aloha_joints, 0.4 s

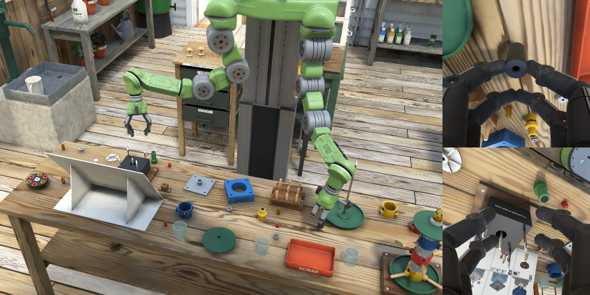R joints 70 -28 77 57 142 135 -53, 262 -529 170, 19 9 -98, -45 89 -1, 45, tips 18 -30 147, 18 30 147, -18 30 147, -18 -30 147. L joints 22 0 46 50 143 128 -82, 489 322 87, -5 -19 -98, 97 -26 0, 18, tips 18 16 146, 18 -17 146, -18 -6 141, -18 6 141. Torso joints 792. Base. Camera 1758 276 1270, -79 -22 -58, -27 96 1
[0.388, 0.002, 0.796, 0.876, 2.502, 2.238, -1.423, 0.14, 0.018, 0.016, 0.146, 0.018, -0.017, 0.146, -0.018, -0.006, 0.141, -0.018, 0.006, 0.141, 1.214, -0.481, 1.339, 0.992, 2.483, 2.358, -0.933, 0.35, 0.018, -0.030, 0.147, 0.018, 0.030, 0.147, -0.018, 0.030, 0.147, -0.018, -0.030, 0.147, 0.792, 0.000, 0.000, 0.000]

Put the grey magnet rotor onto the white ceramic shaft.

[0.266, -0.150, 1.036, 0.972, 2.330, 2.526, -1.399, 0.02, 0.018, 0.000, 0.139, 0.018, 0.007, 0.135, -0.018, 0.004, 0.136, -0.018, -0.004, 0.136, 1.213, -0.480, 1.339, 0.991, 2.483, 2.358, -0.932, 0.35, 0.018, -0.031, 0.147, 0.018, 0.030, 0.147, -0.018, 0.031, 0.147, -0.018, -0.031, 0.147, 0.792, 0.000, 0.000, 0.000]
